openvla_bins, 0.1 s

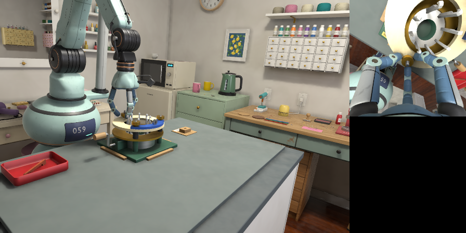R -180 -13 868, -7 97 25, -50 18 -85, 32, tips 0 -24 147, 21 12 146, -21 12 147. Base. Camera 334, 7 -97 -25

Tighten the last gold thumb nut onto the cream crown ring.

128 128 128 128 128 128 41 128 129 128 128 128 128 128 128 128 128 128 128
